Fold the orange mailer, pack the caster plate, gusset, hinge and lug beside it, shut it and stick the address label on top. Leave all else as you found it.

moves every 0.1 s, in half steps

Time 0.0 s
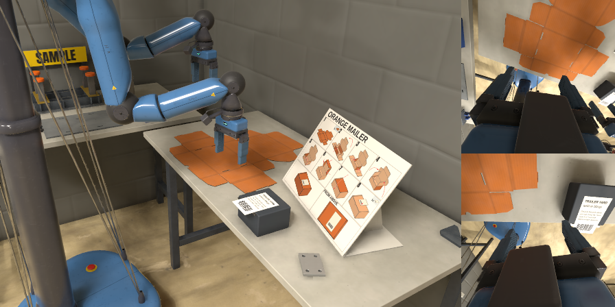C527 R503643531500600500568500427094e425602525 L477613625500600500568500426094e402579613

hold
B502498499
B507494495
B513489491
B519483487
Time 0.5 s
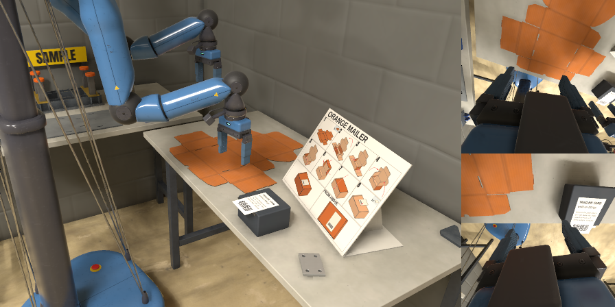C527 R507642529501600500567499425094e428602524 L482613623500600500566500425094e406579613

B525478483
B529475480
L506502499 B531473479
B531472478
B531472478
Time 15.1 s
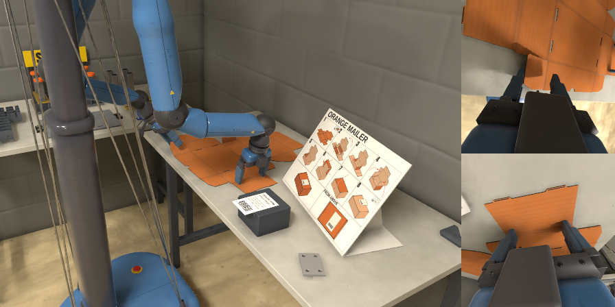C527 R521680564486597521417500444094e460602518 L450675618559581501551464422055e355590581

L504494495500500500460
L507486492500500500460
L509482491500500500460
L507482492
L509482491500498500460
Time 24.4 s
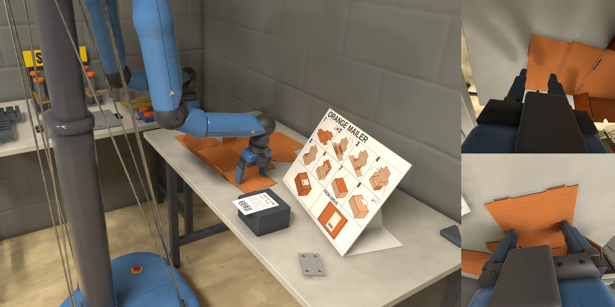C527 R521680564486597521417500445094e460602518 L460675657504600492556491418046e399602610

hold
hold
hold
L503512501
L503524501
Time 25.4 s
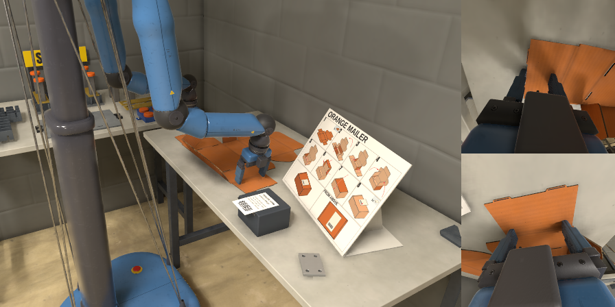C527 R521680564486597521417500445094e460602518 L460681657504600495555494417047e400602610

L505502493
L505496493
L505488493
L507478492
L508470489
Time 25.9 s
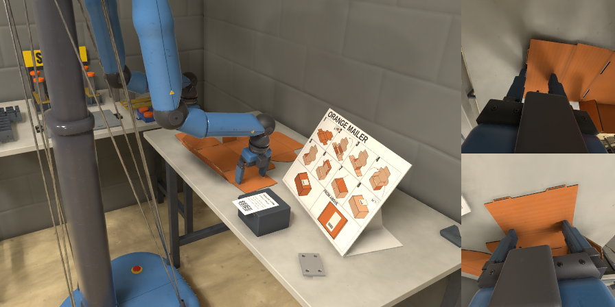C527 R521680564486597521417500445094e460602518 L461678657504600495555494417047e399602609

L510466485
L513466482
L514466476
L517466473
L518470470494502497500
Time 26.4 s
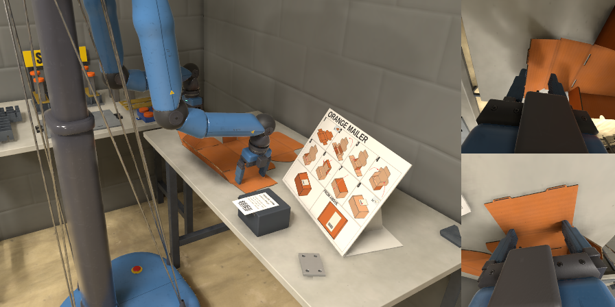C527 R521680564486597521417500444094e460602518 L463668653504600495555494417047e398602608

L519476469490502494500
L519482469490500494500
L514490476487500493500
L492506514473500483500
L467524552458500473500
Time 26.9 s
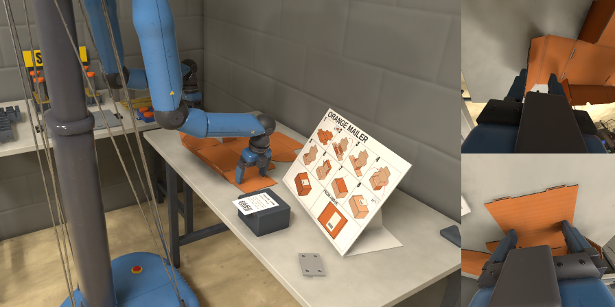C527 R521680564486597521417500444094e460602518 L464665652514597479553475419046e398602608

L464532556451500468500
L472532545448500467500
L485528527451500470500
L498522505458500473500
L506520490462500477500
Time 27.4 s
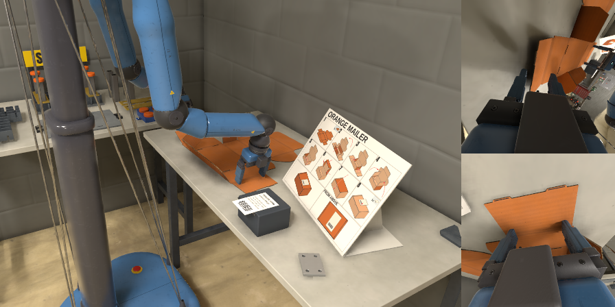C527 R521680564486597521417500444094e460602518 L459673659539570440538428442046e405599627

L511512483472500481500
L515498478480500488500
L518480474490500494500
L519462472
L525482459507500505500
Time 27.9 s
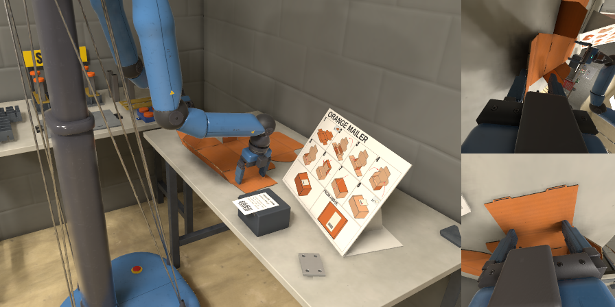C527 R521680564486597521417500444094e460602518 L463668653544559432532419451046e406598630

L536518444512500509500
L535524447518500513500
L524504464525500516500
L517482473532500521500
L519468472538500525500
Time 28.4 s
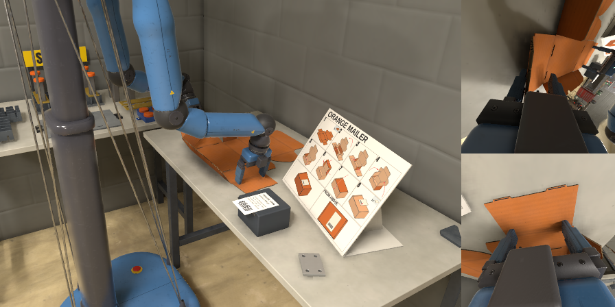C527 R521680564486597521417500444094e460602518 L470669642533580450544440433046e402601614

L524460464541500525500
L528458460539500526500
L510468485517500511500
L484482529489500492500
L459492566470500482500
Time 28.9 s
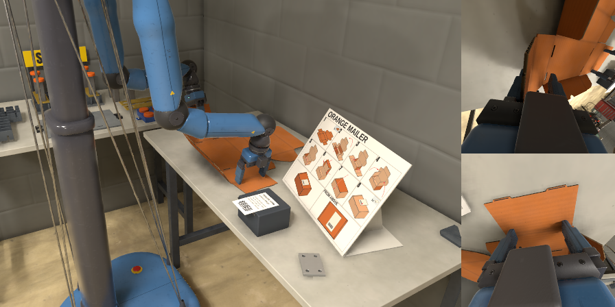C527 R521680564486597521417500444094e460602518 L471660641525589461549454426046e398602608

L448494588464500476500
L447502586465500478500
L455512572470500482500
L472512545482500487500
L489504517
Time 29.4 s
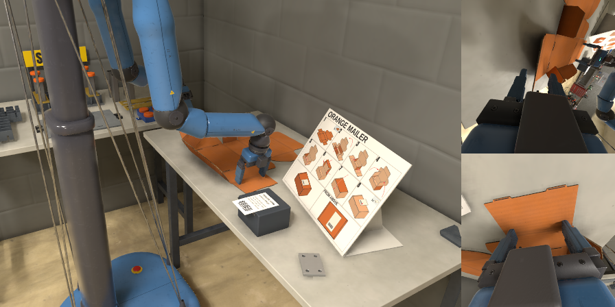C527 R521680564486597521417500444094e460602518 L459662659540570441538429441046e403600623

hold
hold
R495490496512490500461 L519472472511500508524
R493468492525478500500 L534442445522500515500
R493456488531474499500 L541442425526500518500
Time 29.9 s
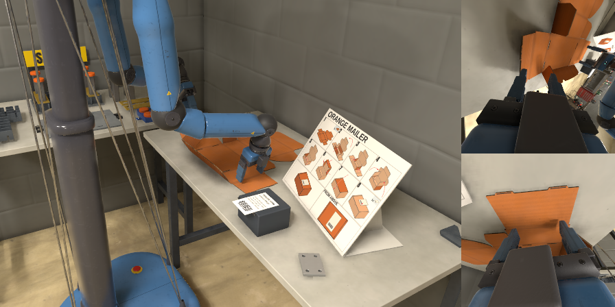C527 R520676563483594531423507436077e458602517 L464654651533579449544439433053e401601616

R489456483530474500500 L546458413527500517500
R485460485530474500500 L550482409527500517500
R482466487529474498500 L554502411526500518500
R474476489529474498500 L557512412526500518500
R466488487528472501500 L557520412527500517500
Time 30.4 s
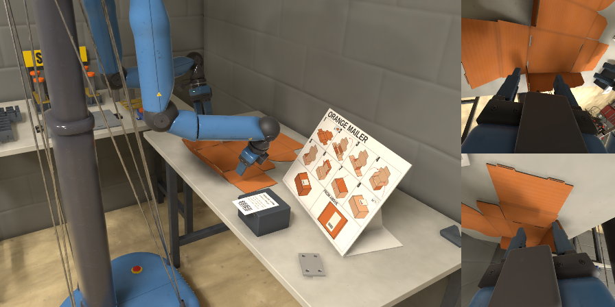C527 R514667559474582550442528424055e453602515 L479652626517595473552468421070e397602606

R457496485528472501500 L552544424527500517500
R455498484530474500500 L543570440528500519500
R452500483530474500500 L533590461530500518500
R453502485527474499500 L525598479527500517500
R470502491516484500500 L514566492517500511500
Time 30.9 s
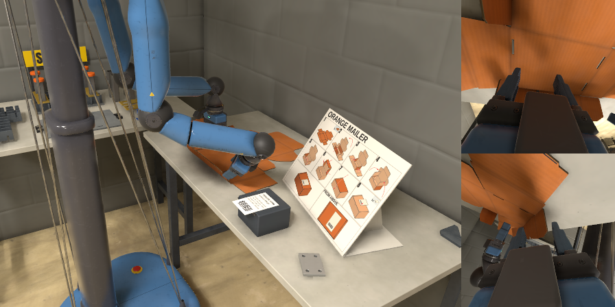C527 R502667555460567562461548422055e450602514 L488673615500600499555499416070e409601606

L504524498
L500504500
R498498501500500500500
R498500501 L500502500
R493510508 L500518500
